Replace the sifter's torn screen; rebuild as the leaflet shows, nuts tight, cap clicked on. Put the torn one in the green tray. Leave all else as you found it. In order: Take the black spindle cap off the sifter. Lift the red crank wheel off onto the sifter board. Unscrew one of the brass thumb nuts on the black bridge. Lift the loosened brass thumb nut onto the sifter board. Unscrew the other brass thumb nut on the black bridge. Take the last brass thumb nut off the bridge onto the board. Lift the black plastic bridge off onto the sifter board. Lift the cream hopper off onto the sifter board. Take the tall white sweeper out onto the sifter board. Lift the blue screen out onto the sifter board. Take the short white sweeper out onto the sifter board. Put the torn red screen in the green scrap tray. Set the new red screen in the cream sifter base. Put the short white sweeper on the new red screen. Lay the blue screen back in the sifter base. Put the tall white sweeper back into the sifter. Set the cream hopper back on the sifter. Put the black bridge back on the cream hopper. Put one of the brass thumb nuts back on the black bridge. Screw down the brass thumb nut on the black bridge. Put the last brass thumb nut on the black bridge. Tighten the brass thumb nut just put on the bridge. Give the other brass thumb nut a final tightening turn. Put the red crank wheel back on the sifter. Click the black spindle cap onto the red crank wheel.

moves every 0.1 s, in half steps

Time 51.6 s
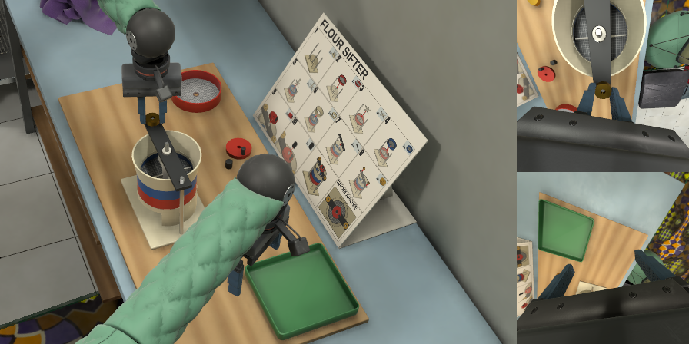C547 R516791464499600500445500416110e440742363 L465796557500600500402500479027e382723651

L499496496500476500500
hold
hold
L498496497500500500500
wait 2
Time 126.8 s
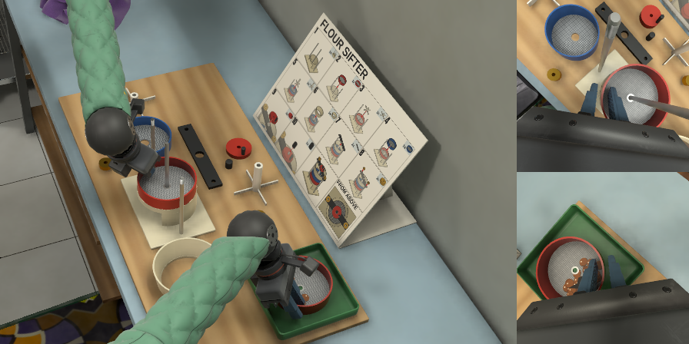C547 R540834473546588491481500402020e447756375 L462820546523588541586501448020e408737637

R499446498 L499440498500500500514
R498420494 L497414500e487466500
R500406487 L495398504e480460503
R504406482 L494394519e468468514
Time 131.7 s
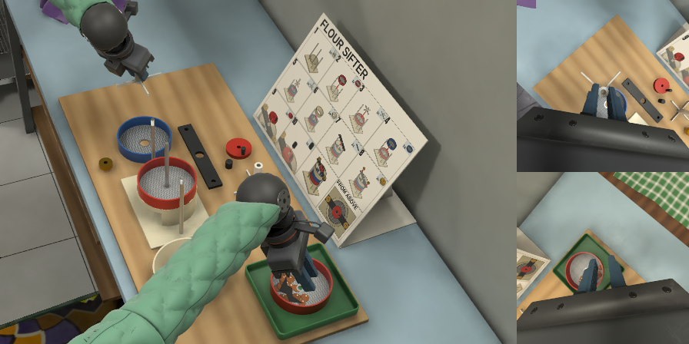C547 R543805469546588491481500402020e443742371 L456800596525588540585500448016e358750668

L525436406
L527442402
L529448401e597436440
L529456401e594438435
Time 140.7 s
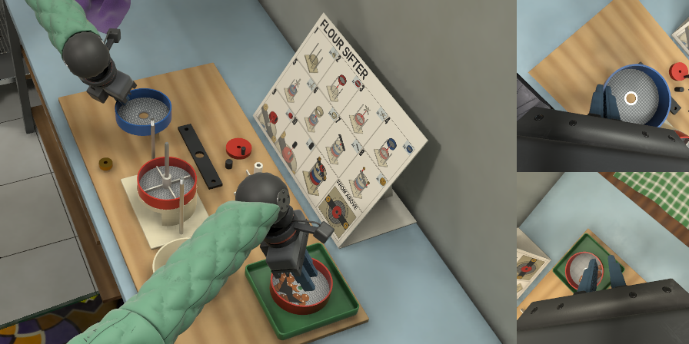C547 R542805469546588491481500402020e443742371 L447811589524589540585500448002e358754668

L506392481e523462488
L506392475e530456483
L508396467e537452480
L512398459e547448472
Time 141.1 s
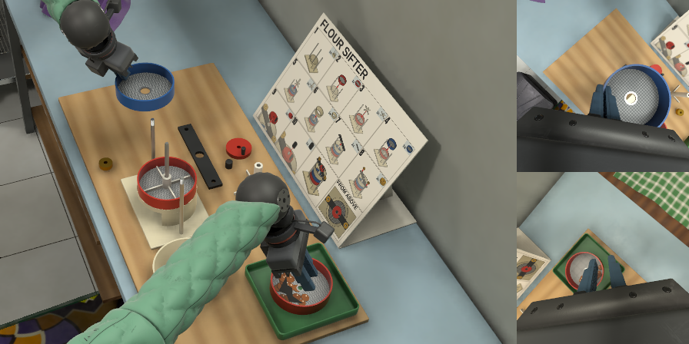C547 R543805469546588491481500402020e443742371 L449789584524588540585500448002e363745666

L516408448e556442465
L519416436e566436455
L524434419
L528460407
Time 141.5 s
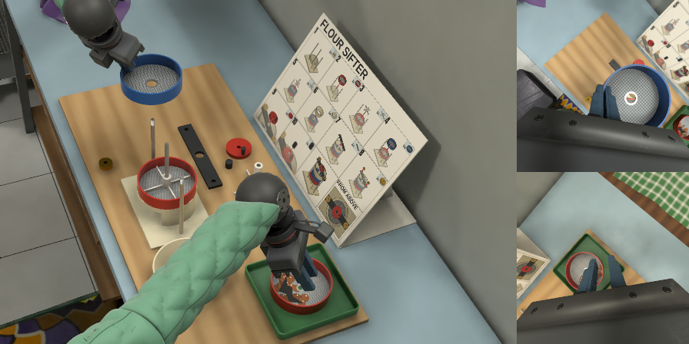C547 R543805469546588491481500402020e443742371 L453774572524588540585500448002e375731657

L530488403
L528516404e590466430
L525540416e582480436
L518554431e574500445
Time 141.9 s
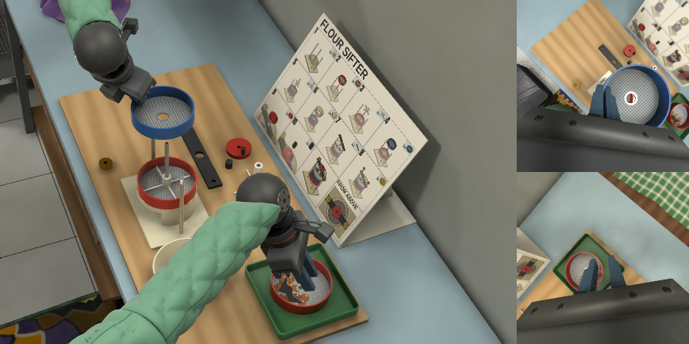C547 R543805469546588491481500402020e443741371 L461779550524588541586501448002e393723643

L512554459e550514467
L503546480
L498522494
L498506497
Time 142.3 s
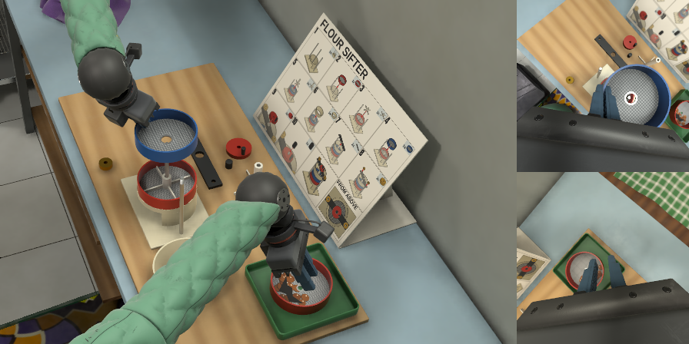C547 R542805469546588491481500402020e443741371 L462787546524588540585500448002e400725639

L498496497
hold
hold
hold
L499498498
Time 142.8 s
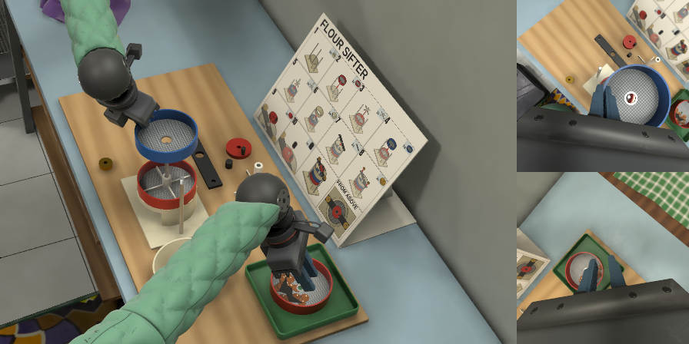C547 R543805469546588491481500402020e443741371 L462787546524588540585500448002e400725639

L499504498501500502500
L498522497
L498542497
L499560498
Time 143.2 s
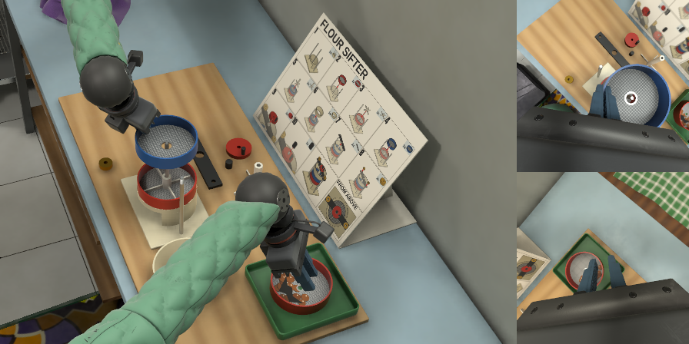C547 R542805469546588491481500402020e443741371 L462792546523588540585501448002e401727639

L497570500e521528492
L496570498
L496562498
L498546497
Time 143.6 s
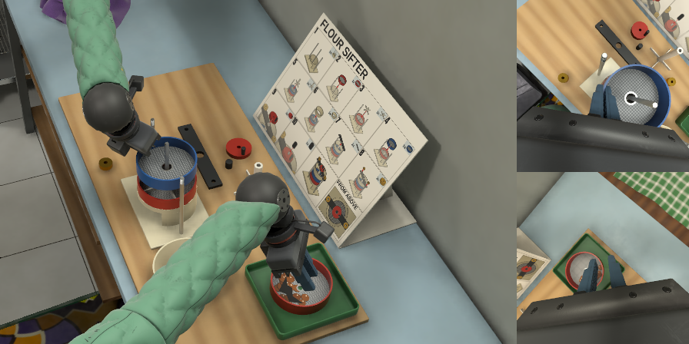C547 R543805469546588491481500402020e443741371 L462808546523588541585501448002e404733639

L498530497
L498518497
L499512498
L499504498
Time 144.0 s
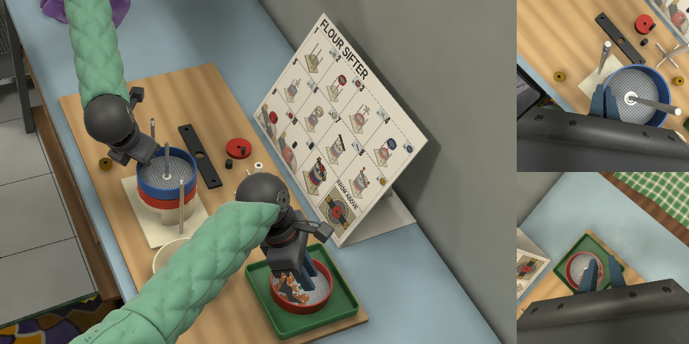C547 R543805469546588491481500402020e443741371 L462813546523588540585501448002e406736639

hold
hold
L496498498500500500518
hold
hold
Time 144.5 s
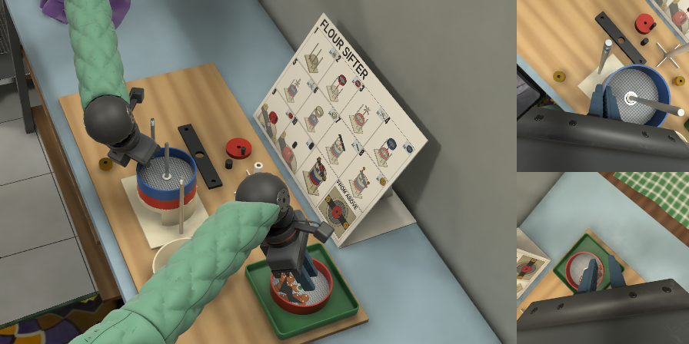C547 R543805469546588491481500402020e443741371 L462814546523588540585501448015e406736639

hold
L499496498
hold
L499482498500498500500
L499456498
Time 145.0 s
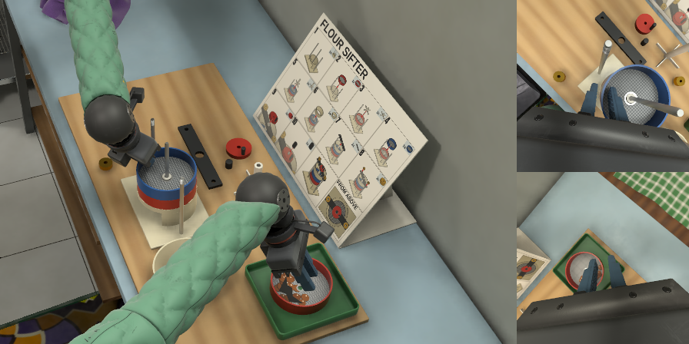C547 R543805469546588491481500402020e443741371 L462813546523589540586501448020e406736639

L498430497497492502500e493474498
L498410497491480504500e490468497
L506396498489472506516e492468496
L517396500486470505500e494472495
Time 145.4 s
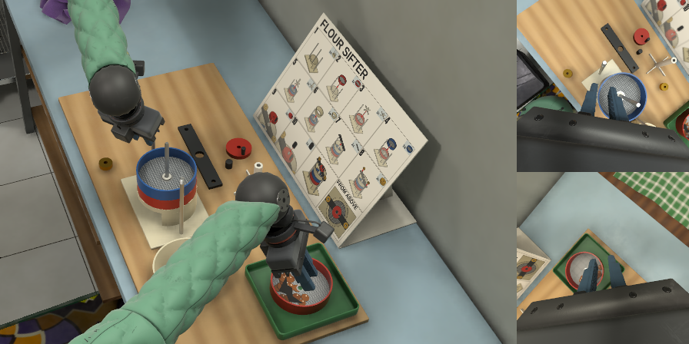C547 R542805469546588491481500402020e443741371 L463795546516591538591501459020e402729639

L538408501485468506500e503478488
L561424504485468504500e516488481
L580460507485470504500e528502477
L589496508487472502500e537514472
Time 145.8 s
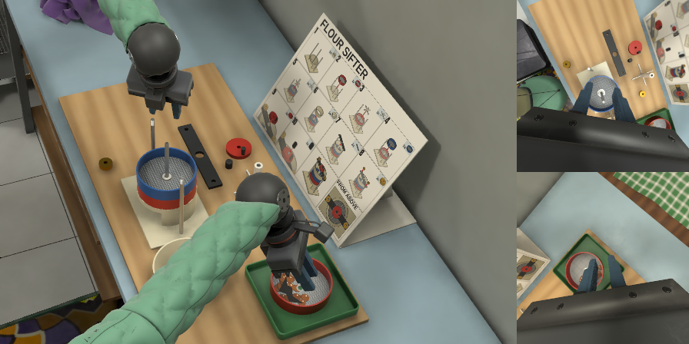C547 R543805469546588491481500402020e443741371 L475780547505595529598501481036e403725637

L594526509486470501500e542526473
L588544507484470499500e542536476
L582556506486470498500e544540475
L579564506486470498500e542546476
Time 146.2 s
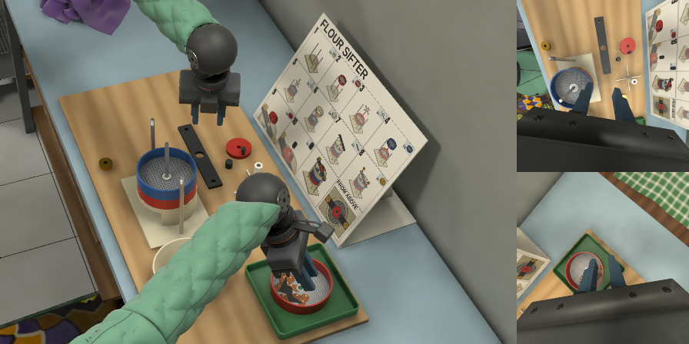C547 R543805469546588491481500402020e443741371 L495789550498598519600501504036e410731633

L574566505485470496500e539544476
L574572505485470494500e539548476
L570572503485470494500e538550477
L564572505486472495500e534552479
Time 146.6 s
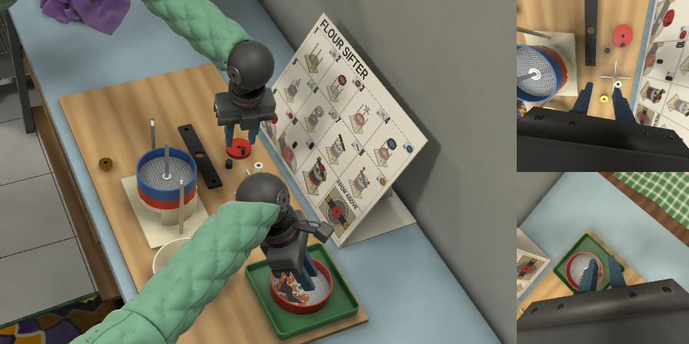C547 R543805469546588491481500402020e443741371 L510802551497600509597501524036e416739630

L551564504488476494500e532546479
L536550501492482493500
L519532498496488495500
hold
